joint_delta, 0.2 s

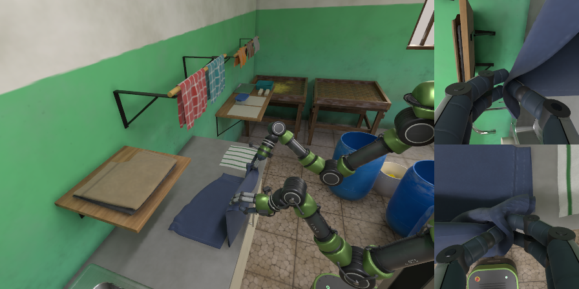R joints 7 30 99 44 -106 96, 679 -211 1077, 40 0 -92, 0 -100 0, 0, tips 0 -7 142, 12 9 145, -12 8 145. L joints -10 20 122 -7 -106 7, 681 148 1180, 97 1 -24, -24 0 -97, 0, tips 0 6 146, 12 -6 147, -12 -7 147. Torso joints 657. Base. Camera 517 699 1838, 31 -77 -56, -94 -34 -5

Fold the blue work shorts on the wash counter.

R498529455498502500500t500511495i500490495m500490496 L508542445509495498500t500479489i500516492m500518491 B500500500
